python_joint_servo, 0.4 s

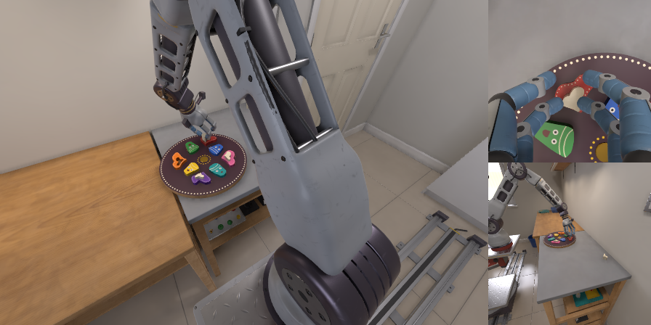R joints -6 35 103 140 -36 4, 915 -31 70, 24 -36 -90, -83 -55 0, 30, tips 18 -23 146, 18 23 147, -18 17 147, -18 -16 147. Torso joints 344. Camera 303 149 517, 60 -36 -72, -51 -86 0
arm.servo_j([-0.105, 0.605, 1.806, 2.447, -0.637, 0.069])
arm.gripper.move(0.030)
arm.move_thumb(0.018, -0.023, 0.146)
arm.move_index(0.018, 0.023, 0.147)
arm.move_middle(-0.018, 0.017, 0.147)
arm.move_ring(-0.018, -0.016, 0.147)
torso.move(0.344)

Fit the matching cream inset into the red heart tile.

arm.servo_j([-0.106, 0.615, 1.808, 2.436, -0.627, 0.083])
arm.move_middle(-0.018, 0.012, 0.145)
arm.move_ring(-0.018, -0.011, 0.145)
